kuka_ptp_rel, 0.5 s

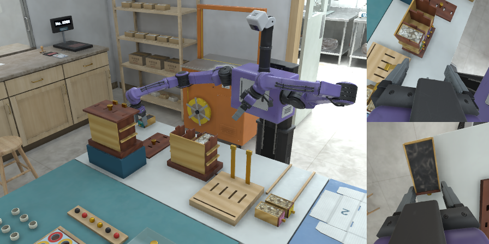R joints 66 66 110 54 -63 -115 -165, 476 -615 37, -20 -3 -98, -17 99 0, 66. L joints 146 65 61 130 105 71 155, 401 117 312, 23 -50 -83, -91 -42 0, 94. Torso joints 718. Base. Camera 1580 1065 1009, -59 -68 -44, -74 67 -3

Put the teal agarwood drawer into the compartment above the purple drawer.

R: PTP_REL {A1 1.92, A2 0.93, A3 -0.21, A4 1.32, A5 1.48, A6 -2.89, A7 1.94}
R: GRIP(46.2)
L: PTP_REL {A1 0.05, A2 0.15, A3 -0.02, A4 0.08, A5 -0.03, A6 0.06, A7 -0.05}
